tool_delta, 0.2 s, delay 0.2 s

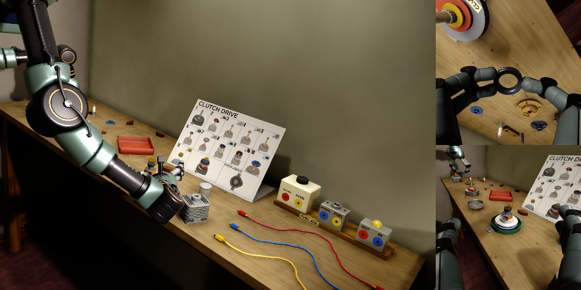R -103 462 1012, -22 7 97, 96 -14 23, 126, tips 0 -75 146, 12 74 147, -12 74 147. L -539 488 1513, 7 99 13, -100 8 -6, 28, tips 0 24 129, 12 -21 131, -12 -21 130. Base. Camera 599, 6 33 94, 99 -17 0

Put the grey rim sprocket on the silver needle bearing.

R500500499500500500500 L552425499493512507485t500496498i500505498m500503499 B500500500
